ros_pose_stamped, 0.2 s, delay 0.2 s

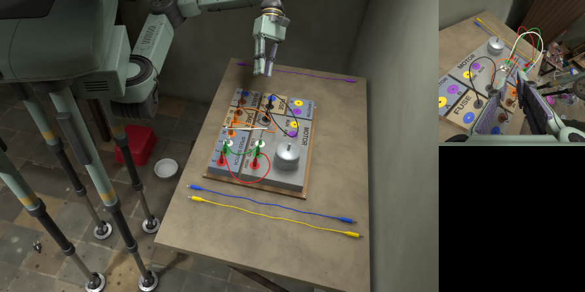R 605 74 225, -20 -73 -66, -91 -11 40, 20. Base. Camera 405 -749 845, 5 65 -76, 100 -8 0
pose: {position: {x: 0.6053, y: 0.0736, z: 0.2246}, orientation: {x: 0.731, y: -0.542, z: 0.149, w: 0.386}}
gripper: {position: 0.0196}
base: {forward: 0.0000, left: 0.0000, turn_left: 0.000}

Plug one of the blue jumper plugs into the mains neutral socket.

pose: {position: {x: 0.5295, y: -0.0164, z: 0.2310}, orientation: {x: 0.840, y: -0.453, z: 0.041, w: 0.294}}
base: {forward: -0.0001, left: 0.0000, turn_left: 0.000}
